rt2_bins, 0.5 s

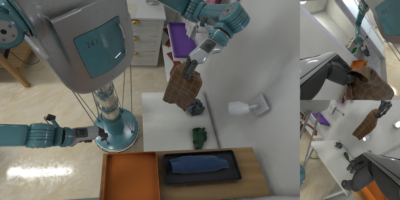R 286 -241 413, 5 8 -100, 52 85 9, 34, tips 15 22 124, 21 71 125, 4 71 125. L 433 113 651, -1 -26 -97, 2 97 -26, 0, tips 14 -37 125, 20 -50 125, 5 -48 126. Base. Camera 549 -268 1079, -29 42 -86, 75 66 8

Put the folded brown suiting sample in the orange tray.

0 128 128 128 128 128 128 165 128 128 128 128 128 128 128 128 128 128 128 128 128 128 128 255 128 128 128 128 128 128 128 128 128 162 108 66
